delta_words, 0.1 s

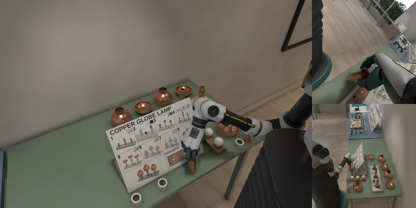R 132 737 531, 0 100 0, -54 0 -84, 30, tips 15 22 124, 24 66 126, 6 69 125, -10 40 62, -21 40 56. Base. Camera 857, -3 64 77, 100 5 0

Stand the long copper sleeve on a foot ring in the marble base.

R left 1 up 47 away 8 cw 1 close 15t501514497i499493498m500494498r500500497l500500498 B500500500
